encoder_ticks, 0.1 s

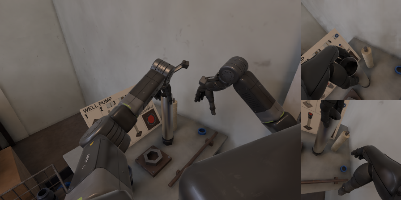R joints 39 27 -19 113 26 -103 27, 502 -225 270, 0 0 -100, 100 0 0, 96, tips 15 -12 123, 21 106 124, 4 106 125, -13 107 122, -28 104 102. L joints 72 0 -59 67 35 -76 61, 611 -94 283, 0 -26 -97, -100 -1 0, 48, tips 15 -16 124, 21 -78 125, 3 -80 125, -13 -74 122, -27 -76 109. Torso joints 324. Base. Camera 4 177 665, 83 -25 -50, -33 -94 -7
2489,2353,1837,3336,2347,873,2353,96,15,-12,123,21,106,124,4,106,125,-13,107,122,-28,104,102,2864,2045,1373,2805,2441,1181,2744,48,15,-16,124,21,-78,125,3,-80,125,-13,-74,122,-27,-76,109,324,0,0,2048

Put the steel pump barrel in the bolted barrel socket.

2488,2353,1837,3338,2347,873,2353,96,15,-12,123,21,106,124,4,106,125,-13,107,122,-28,104,102,2884,2049,1388,2821,2460,1156,2730,33,19,-59,109,20,-51,118,5,-62,121,-13,-67,120,-27,-72,109,324,0,0,2048
